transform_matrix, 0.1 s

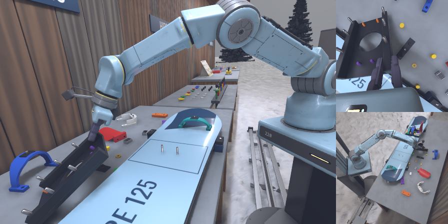R 813 -66 136, 49 8 -87, 15 -99 0, 17. Base. Camera 715 425 325, -25 -92 -30, -96 28 -7
matrix: 0.860 0.155 0.487 0.813 0.132 -0.988 0.080 -0.066 0.493 -0.004 -0.870 0.136; gripper: 0.017
base: 0.000 0.000 0.000

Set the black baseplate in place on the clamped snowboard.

matrix: 0.859 0.137 0.494 0.792 0.114 -0.990 0.077 -0.074 0.499 -0.009 -0.866 0.136; gripper: 0.010
